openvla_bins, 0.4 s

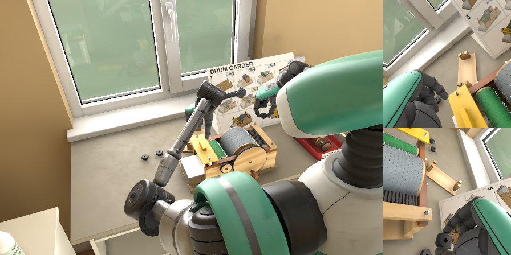R 285 -52 1168, 6 80 60, -98 -7 19, 12, tips 15 28 124, 15 65 125, 7 45 63, -10 42 56, -22 42 51. L 39 8 1001, 3 82 58, 32 54 -78, 35, tips 15 -12 124, 15 -81 125, 7 -43 74, -10 -41 66, -21 -39 60. Base. Camera 1655, -5 -80 -59

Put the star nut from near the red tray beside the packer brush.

100 120 99 126 94 102 0 128 128 128 128 128 128 128 128 128 128 128 128 128 128 128 128 128 128 128 128 128 93 128 128 128 128 128 128 128 128 128 128 128 128 128 128 128 128 128 128
